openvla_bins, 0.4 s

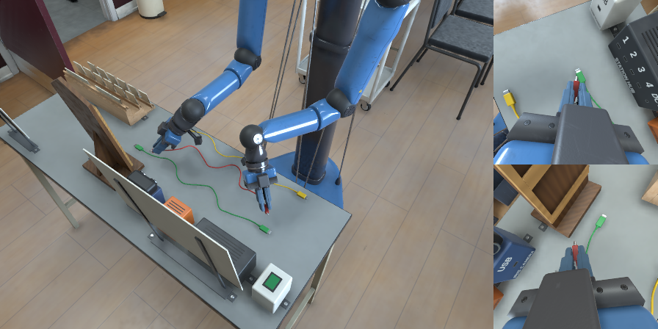R -318 -58 1297, -64 52 56, -7 -77 63, 11. L 58 129 1138, 19 94 30, -95 25 -19, 11. Base. Camera 1035, -1 -64 -77

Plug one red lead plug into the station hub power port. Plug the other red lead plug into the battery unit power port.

150 159 100 127 96 89 0 96 135 121 127 164 172 0 128 128 128
